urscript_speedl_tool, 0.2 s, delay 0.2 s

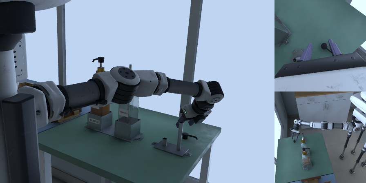R 224 421 1027, -27 79 55, 90 -1 44, 54. Base. Camera 491, 1 27 96, 100 -5 0

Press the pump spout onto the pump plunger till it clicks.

speedl(in_tool([-0.054, 0.011, 0.079, 0.02, 0.03, 0.01]), a=5)
rq_move(141)
set_base([0.000, 0.000, 0.00])
